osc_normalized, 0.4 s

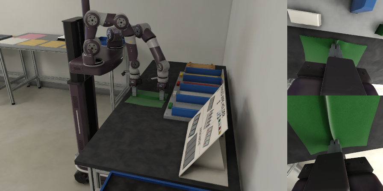R 296 -88 858, -1 0 -100, -6 -100 0, 2. L 487 -97 856, 1 0 -100, -5 -100 0, 2. Base. Camera 734 -1507 1567, -23 87 -44, 97 26 0

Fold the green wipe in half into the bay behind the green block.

[0.004, 0.002, 0.251, -0.046, 0.000, 0.000, 0.95, 0.003, 0.007, 0.252, -0.047, 0.008, -0.014, 1.00, 0.000, 0.000, 0.000]
